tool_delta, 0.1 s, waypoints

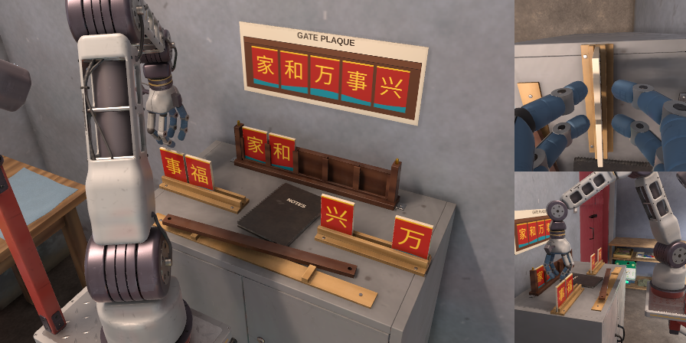R -267 677 1167, 1 100 0, 51 0 86, 21, tips 18 -19 147, 18 19 147, -18 19 146, -18 -19 147. Base. Camera 837, -3 56 82, 100 6 0

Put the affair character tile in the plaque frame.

R503498505500500500499t500501500i500500500m500499500r500501500 B500500500
